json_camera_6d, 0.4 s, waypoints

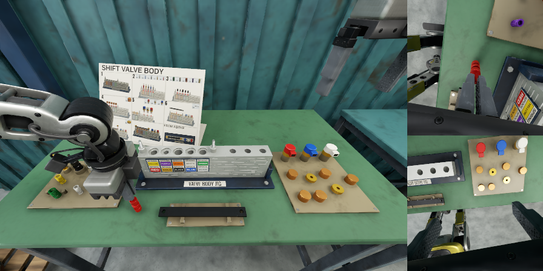R 263 -86 271, 0 77 64, 99 -9 11, 110. L -178 139 378, 0 77 64, -1 -64 77, 5. Base. Head -8 40. Camera 441, 0 -77 -64
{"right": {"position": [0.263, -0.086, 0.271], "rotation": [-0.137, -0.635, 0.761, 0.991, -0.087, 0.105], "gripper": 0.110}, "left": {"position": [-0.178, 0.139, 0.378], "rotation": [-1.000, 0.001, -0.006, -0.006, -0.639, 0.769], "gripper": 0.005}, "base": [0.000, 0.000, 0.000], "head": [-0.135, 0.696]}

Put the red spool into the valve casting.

{"right": {"position": [0.263, -0.086, 0.271], "rotation": [-0.137, -0.635, 0.761, 0.991, -0.087, 0.105], "gripper": 0.110}, "left": {"position": [-0.155, -0.003, 0.376], "rotation": [-1.000, 0.002, -0.006, -0.006, -0.644, 0.765], "gripper": 0.000}, "base": [0.000, 0.000, 0.000], "head": [-0.135, 0.696]}
